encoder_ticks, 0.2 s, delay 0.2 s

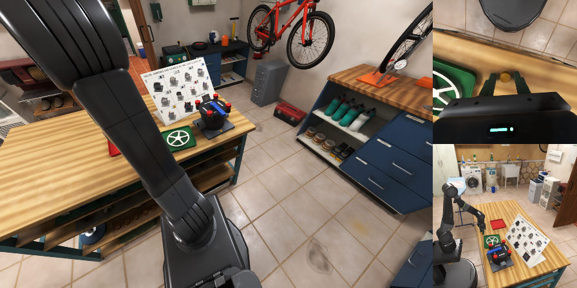R joints -28 26 111 0 43 -1, 402 108 14, 0 0 -100, -48 88 0, 40. Torso joints 386. Base. Camera -96 -28 586, 63 -24 -74, -36 -93 0
1730,2342,3314,2046,2533,2042,40,386,0,0,2048

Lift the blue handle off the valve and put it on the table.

1734,2326,3306,2046,2556,2037,40,386,0,0,2048
